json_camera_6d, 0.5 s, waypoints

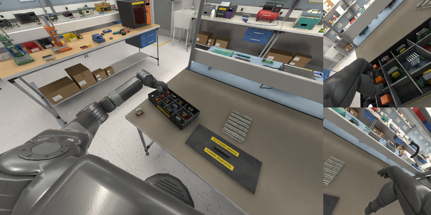R 542 79 256, 1 65 76, 79 -47 40, 96, tips 15 -12 123, 21 106 124, 4 106 125, -13 107 122, -28 104 102. L 7 -83 757, 4 63 78, -76 53 -39, 13, tips 15 -28 124, 15 -66 126, 7 -44 69, -10 -40 61, -21 -40 55. Base. Head 23 49. Camera 1423, -1 -65 -76
{"right": {"position": [0.542, 0.079, 0.256], "rotation": [-0.617, -0.597, 0.513, 0.787, -0.473, 0.396], "gripper": 0.096, "thumb": [0.015, -0.012, 0.123], "index": [0.021, 0.106, 0.124], "middle": [0.004, 0.106, 0.125], "ring": [-0.013, 0.107, 0.122], "little": [-0.028, 0.104, 0.102]}, "left": {"position": [0.007, -0.083, 0.757], "rotation": [0.653, 0.575, -0.493, -0.756, 0.528, -0.386], "gripper": 0.013, "thumb": [0.015, -0.028, 0.124], "index": [0.015, -0.066, 0.126], "middle": [0.007, -0.044, 0.069], "ring": [-0.010, -0.040, 0.061], "little": [-0.021, -0.040, 0.055]}, "base": [0.000, 0.000, 0.000], "head": [0.410, 0.855]}

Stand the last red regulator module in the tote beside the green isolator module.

{"right": {"position": [0.542, 0.079, 0.256], "rotation": [-0.621, -0.597, 0.508, 0.784, -0.478, 0.396], "gripper": 0.096, "thumb": [0.015, -0.012, 0.123], "index": [0.021, 0.106, 0.124], "middle": [0.004, 0.106, 0.125], "ring": [-0.013, 0.107, 0.122], "little": [-0.028, 0.104, 0.102]}, "left": {"position": [-0.023, -0.094, 0.714], "rotation": [0.650, 0.577, -0.495, -0.759, 0.523, -0.388], "gripper": 0.023, "thumb": [0.015, -0.021, 0.124], "index": [0.015, -0.073, 0.126], "middle": [0.007, -0.043, 0.074], "ring": [-0.010, -0.040, 0.065], "little": [-0.022, -0.040, 0.059]}, "base": [0.000, 0.000, 0.000], "head": [0.401, 0.843]}
